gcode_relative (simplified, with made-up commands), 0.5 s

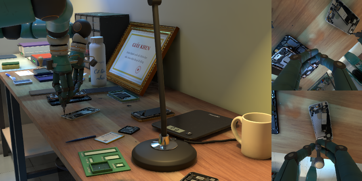R 484 -64 65, 0 0 -100, 22 -98 0, 4, tips 0 -11 145, 12 10 146, -12 11 146. L 552 70 52, -28 -13 -95, -70 -65 29, 0, tips 0 5 145, 12 -3 147, -12 -5 146. Base. Camera 172 -1256 391, 43 87 -25, 90 -45 -2

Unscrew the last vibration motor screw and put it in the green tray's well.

T1 G91 G1 X-0.6 Y-0.5 Z-1.2 A0.0 B0.0 C0.0 S0.0
